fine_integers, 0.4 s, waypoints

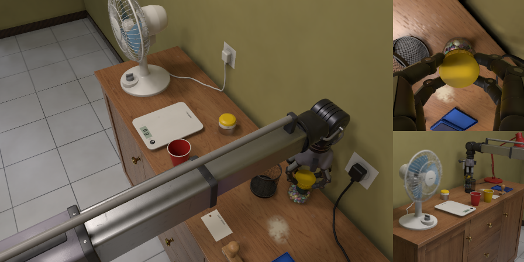R 68 -910 92, 1 -4 -100, -72 -69 2, 37, tips 20 -25 145, 18 28 145, -18 28 144, -18 -25 144. Camera -251 -362 868, 59 -35 -73, -50 -87 0
6794,-91020,9213,28585,-12267,298,3745,1978,-2515,14459,1842,2829,14467,-1842,2777,14406,-1842,-2499,14380

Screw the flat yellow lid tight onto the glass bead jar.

6784,-90986,9006,27375,-14845,283,2273,1823,495,13164,1842,-1789,12110,-1842,-1792,12130,-1842,1782,12255
